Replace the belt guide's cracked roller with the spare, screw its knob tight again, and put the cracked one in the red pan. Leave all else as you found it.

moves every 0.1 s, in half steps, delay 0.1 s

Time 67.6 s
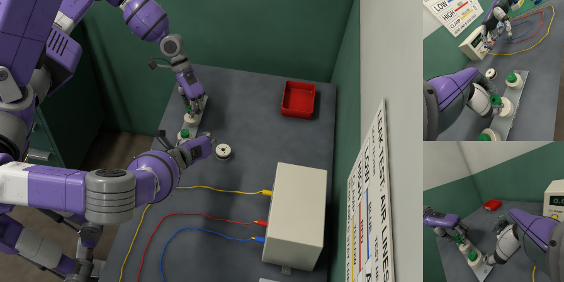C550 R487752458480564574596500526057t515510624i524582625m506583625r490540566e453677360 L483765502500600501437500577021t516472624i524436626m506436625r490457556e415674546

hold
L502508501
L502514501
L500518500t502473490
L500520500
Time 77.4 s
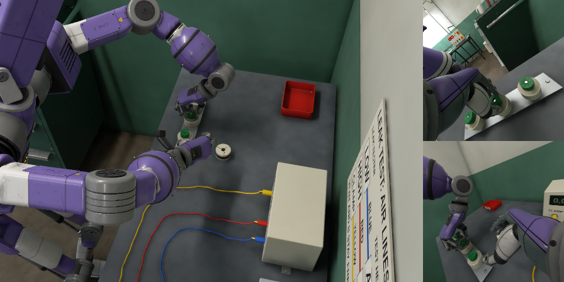C550 R487752457480564574596500526057t515510624i524582625m506583625r490540566e453677360 L483770502500600500596500473021t514472624i524436626m505437625r490459557e451684516

L504500501503614499500
L504500501501614498500e489474513
L504500501501614498500r499499499e482478525
L504500501500612500500e471486542
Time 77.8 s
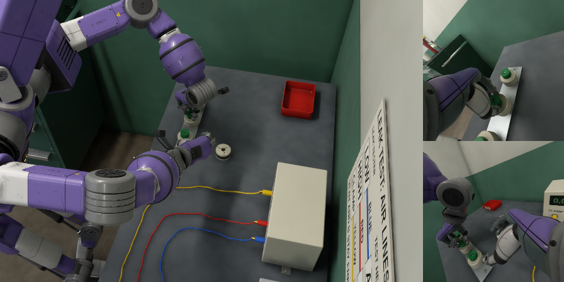C550 R487752457480564574596500526057t515510624i524582625m506583625r490540566e453677360 L483770502500600501544501410021t514473624i524437626m505438625r490458557e450678516

L504500500500614500500
L504500500498612499500e460484549
L504500500498612499500t506472490m500511495
L503500499498612499500
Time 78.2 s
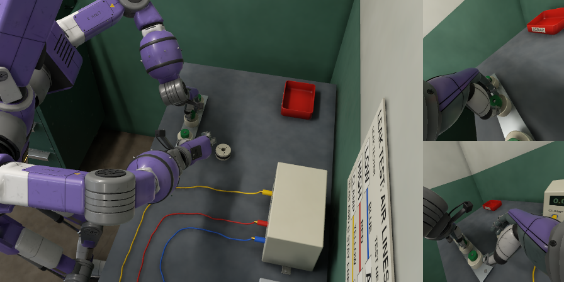C550 R486752458480564574596500526057t515510624i524582625m506583625r490540566e453677360 L483770503499600501464501407021t514473624i524437626m505438625r489457556e444675524

L503500499498614499500
L503500497498614499500
L501500496498610499500m501509496
L499500497498592499500
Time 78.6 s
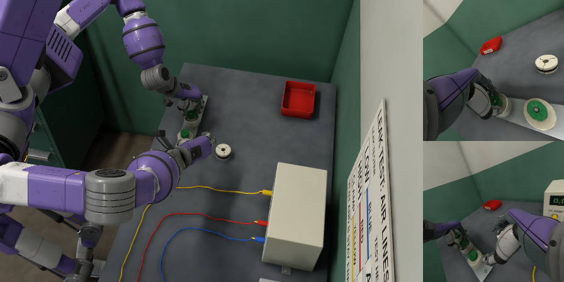C550 R486752458480564574596500526057t515510624i524582625m506583625r490540566e453677360 L483770503500600502407500464021t515474624i524438626m505439624r489457556e430672537

L499500497498568499500e452504531
L499500497497536501500
L499500497
L500500496498502499500t502475492i497517494m499507497
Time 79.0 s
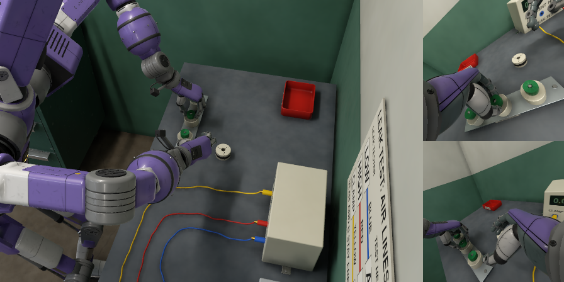C550 R487752458480564574597500526057t515510624i524582625m506583625r490540566e453677360 L483770503500600501400500505021t516474624i524437626m506439625r489457556e420671543

Lt502480494i498515495m500505498
L499500497t502477492i497516494m500506497
Lt502481495i498513496m500506498
L499500497500498500500t501494499i499504499m500502499
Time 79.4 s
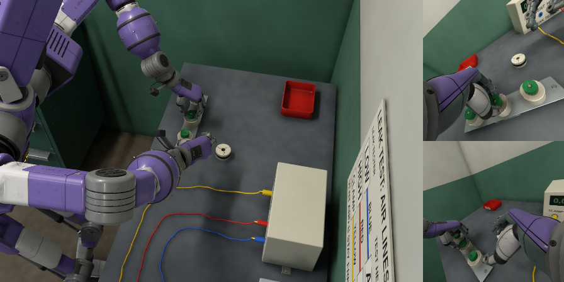C550 R487752458480564574597500526057t515510624i524582625m506583625r490540566e453677360 L483771503501600501400501505021t515474624i524437626m506438625r489457556e420672543

L499500497500494500500t501501500i500499500m499500500
L499500497500478500500t501501500m500499500
L501500498498458499500t501502500i499498500m500498500
L500500500498428499500t501502500i499498500m500498500
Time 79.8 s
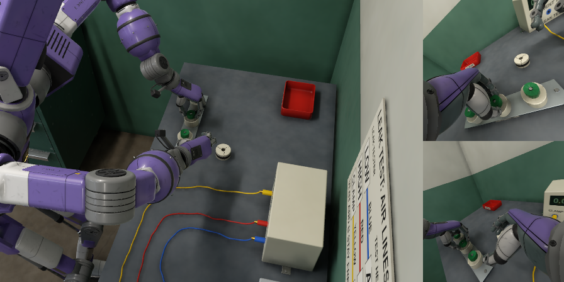C550 R487752458480564574596500526057t515510624i524582625m506583625r490540566e453677360 L483770502501600501400501493025t515476624i524435626m506436625r489457556e420672543

L500500500499400502500t501504500i500493500m500494500r500501502
L501500498500388500500t500505500i500493499m500493500r500501505
L501500498500386500500t500502500r501503506
L500502500502388501500t500499500i500498499r501502507
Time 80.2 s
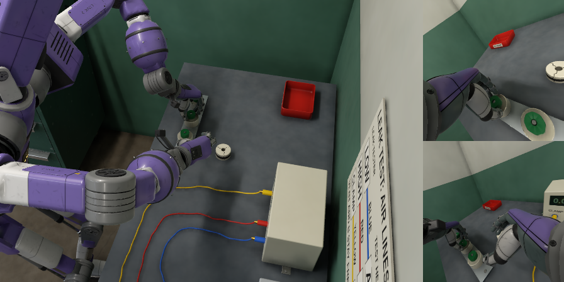C550 R487752458480564574597500526057t515510624i524582625m506583625r490540566e453677360 L483770502501600500429500430036t515481624i524429626m506430625r489458559e432674535

L500500500502384501500
L498500499500386500500r500500503e545524451
L500500500500388500500r500500502
L500500500500386500500
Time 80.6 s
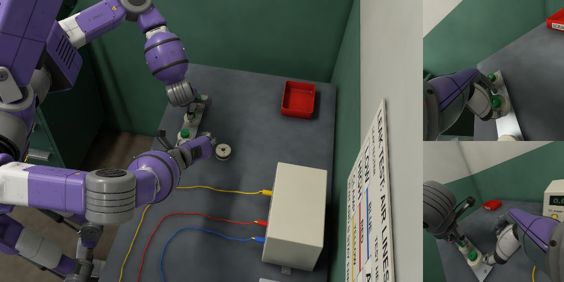C550 R487752457480564574597500526057t515510624i524582625m506583625r490540566e453677361 L483770503501600500505500400036t515479624i524428625m506428625r490460565e445677523

L501500498500388500500e520530476
L501500498499390502500i500501500
L500500500499390502500
L500500500498390499500
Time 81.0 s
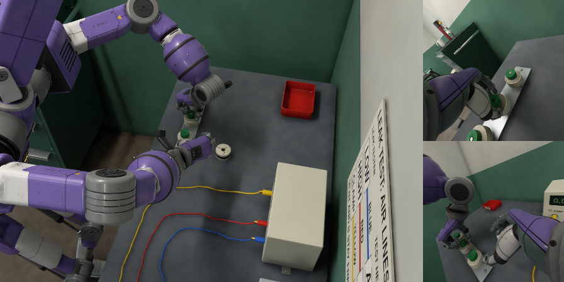C550 R487752458480564574597500526057t515510624i524582625m506583625r490540566e453677360 L483770502500600500578500437036t515479624i524428625m506428625r490460566e450683518

L500502500498390499500e489526517
L499500502500388500500
L499500502500390500500
L502500501499388497500
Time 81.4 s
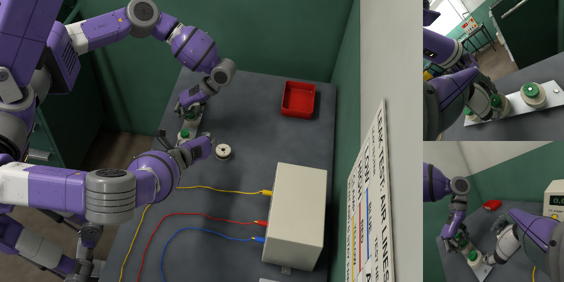C550 R487752458480564574597500526057t515510624i524582625m506583625r490540566e453677360 L483770502500600501599500515036t515479624i524429625m506428625r490460566e449688520

L499502502498388499500e462484548
L497500501498388499500
L499498502499388497500
L497500501498386499500
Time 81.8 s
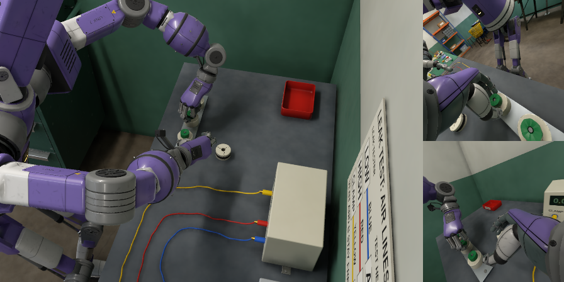C550 R487752458480564574596500526057t515510624i524582625m506583625r490540566e453677360 L484771502500600501555499583036t515479624i524429625m506428625r490460566e441686530

L497500501498390499500e417494567
L498500499499390497500
L498500499499392497500
L499498497499406497500
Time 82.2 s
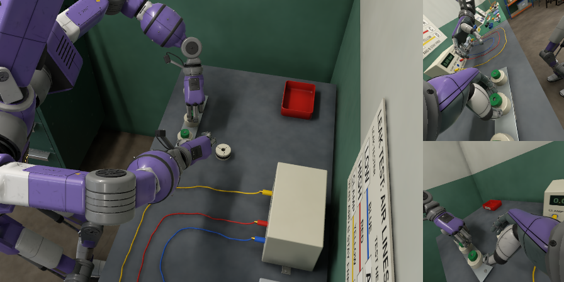C550 R487752458480564574596500526057t515510624i524582625m506583625r490540566e453677360 L483771503500600501475499597036t515479624i524429625m506428625r490460566e424684543

L498498495499430497500
L500498496499458497500
hold
hold
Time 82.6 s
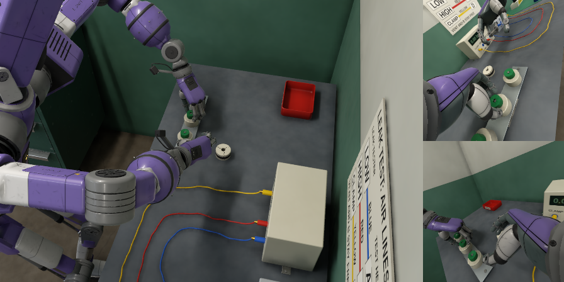C550 R487752457480564574596500526057t515510624i524582625m506583625r490540566e453677360 L484770502501600500436500577036t515479624i524429625m506428625r490460566e416679547

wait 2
Lt500497500i500502500m500503500
Lt500495500i500504500m500505500
Li500504500m500505500
L500502500500502500500t499495500i500504500m500505500
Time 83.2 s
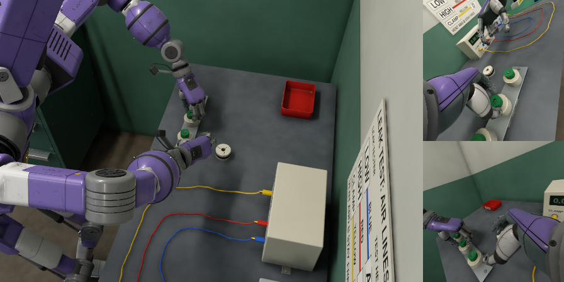C550 R487752458480564574597500526057t515510624i524582625m506583625r490540566e453677360 L483770502501600500437500577031t516476624i524430625m506431625r490460566e416678547

L500502500500506500500t500501500i500504500m500505500
L500500500500510500500t500501500i500504500m500505500
L500500500500526500500t500497499i499500500m500501499
L497500501500544500500t501486497i499504499m500504498r500500499
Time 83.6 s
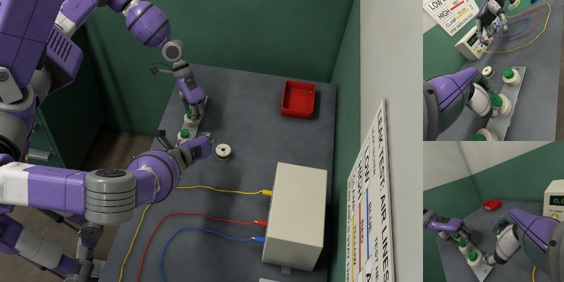C550 R487752458480564574597500526057t515510624i524582625m506583625r490540566e453677360 L483770502501600500440500580026t515476625i524435625m506436626r490460566e416680547

L499502502502574501500t502476493i499509497m500509496r500500497
L500500500501598503500t502472490i498515495m500513494
L501500498499610502500t501475491i498516495m500514494r500500497e579518451
L499500497500612500500t501475491m500515494r500500497
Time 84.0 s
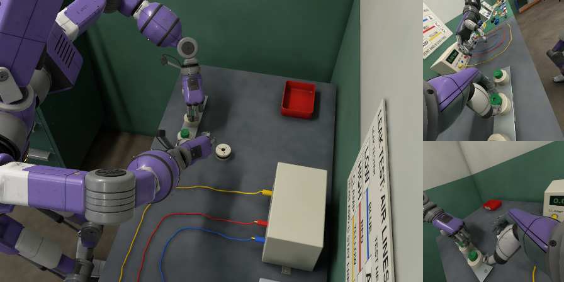C550 R487752458480564574597500526057t515510624i524582625m506583625r490540566e453677360 L483771503500600501487499599021t516471624i524434625m506436625r490460564e424684543

L498500499500612500500m499514494
L500500500502612501500t501474491r500500497
L499500502502614501500t501477492i498513496m499512495e562508432
L499500502502612501500t500481494i498512497m500510496r500499497
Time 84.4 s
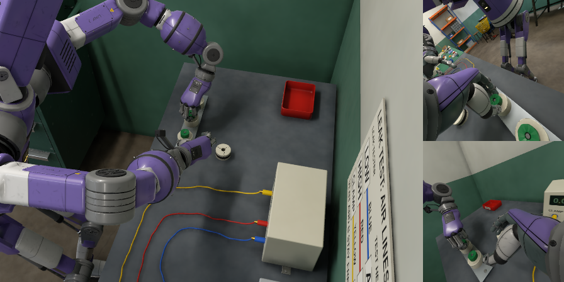C550 R487752458480564574597500526057t515510624i524582625m506583625r490540566e453677360 L483771502501600500565500576021t516471624i524434625m505437625r490460560e441686530

L499500502502612501500t501478493i498513496m501511495
L499500502502612501500t500481494i499512496m501510496r500499498
L501500503503612499500t500482495i499511497r500499498e521484467
L501500503503612499500t501479493i498512496m500511495
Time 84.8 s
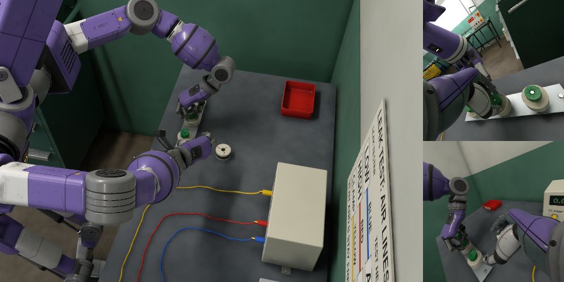C550 R487752457480564574596500526057t515510624i524582625m506583625r490540566e453677360 L483771502500600500600500504021t515472624i524435625m506437625r490459557e450685518

L503500503502614501500t502476492i498513496m499513495r500499499
L504500501502612501500t503473490i498514495m499514494r499499500
L504500501500612500500e489474513
L501500503500612500500t504473491r500499500e479490533
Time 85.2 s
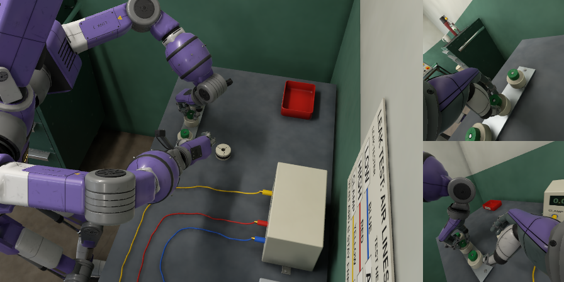C550 R487752457480564574596500526057t515510624i524582625m506583625r490540566e453677360 L483771502500600501570501428021t514472624i524435625m505436625r490458556e451679514

L503500503501610498500
L504500501499612497500
L502500501498610499500t505472490e461480547
L504500501500612500500
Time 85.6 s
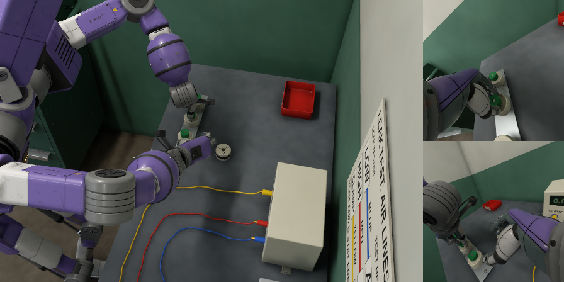C550 R486752457480564574596500526057t515510624i524582625m506583625r490540566e453677360 L483771502500600501493501400021t513472624i524436625m505437625r490457556e446675521

L504500501500612500500
L503500499498612499500
L503500499498612499500
L503500499498610499500
